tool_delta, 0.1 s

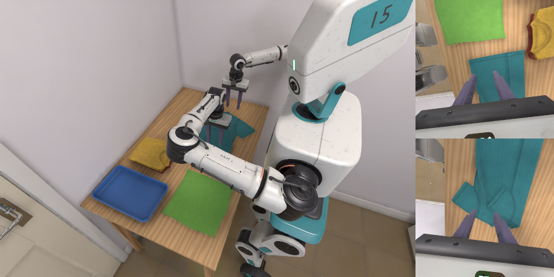R 133 725 916, 0 100 1, -92 -1 38, 50. L 24 725 651, -1 100 0, -92 -1 38, 48. Base. Camera 1662, -1 74 68, 100 1 0

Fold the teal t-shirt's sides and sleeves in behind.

R505489495501501500500 L498490496501500500500 B500500500
